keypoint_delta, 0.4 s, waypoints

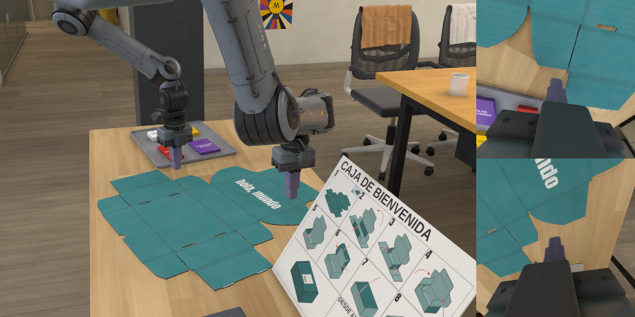R 142 606 1123, 0 100 0, 93 0 36, 0. L -177 667 1403, 0 100 0, -83 0 -56, 0. Base. Camera 706, 1 42 91, 100 -2 0

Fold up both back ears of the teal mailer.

R452549423496501496500501507 L500500500496500497503500502 B500500500
